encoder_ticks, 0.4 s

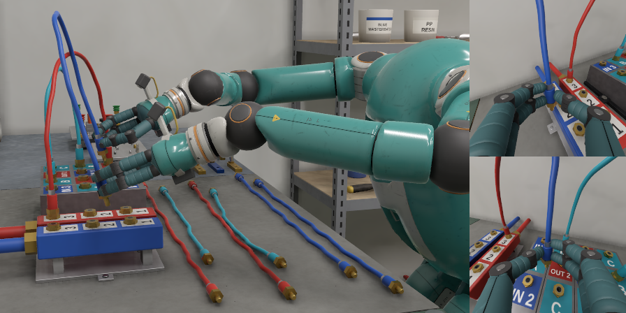R joints 101 40 -63 92 25 -60 151, 714 38 173, 87 31 -38, 37 -92 10, 8, tips 0 -13 144, 12 12 146, -12 11 146. L joints 68 79 -38 103 43 -37 126, 703 300 154, 90 -21 -39, -29 -94 -16, 9, tips 0 17 143, 12 -10 145, -12 -7 145. Torso joints 403. Base. Camera 661 1282 395, -15 -97 -20, -99 16 0
3197,2498,1326,3092,2329,1369,3765,8,0,-13,144,12,12,146,-12,11,146,2821,2942,1617,3221,2539,1626,3483,9,0,17,143,12,-10,145,-12,-7,145,403,0,0,2048

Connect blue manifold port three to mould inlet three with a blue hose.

3100,2327,1457,2842,2061,1572,3757,0,0,18,125,12,-14,133,-12,-16,132,2793,2764,1668,3060,2322,1766,3523,0,0,-13,126,12,15,131,-12,18,131,404,0,0,2048
